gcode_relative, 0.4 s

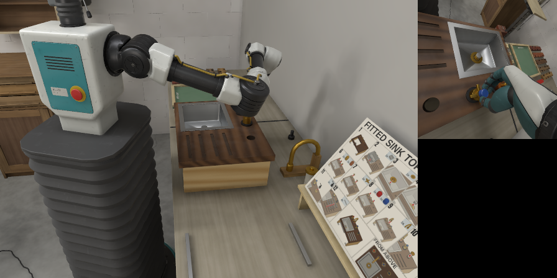R 383 -472 240, -8 -16 -98, 41 90 -17, 14, tips 16 32 124, 23 63 125, 6 60 125, -10 43 56, -22 42 51. Base. Camera -757 -556 786, 82 18 -54, 22 -98 1

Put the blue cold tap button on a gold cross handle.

G91 G1 X1.6 Y0.0 Z-0.7 A0.0 B0.0 C0.0 S0.2
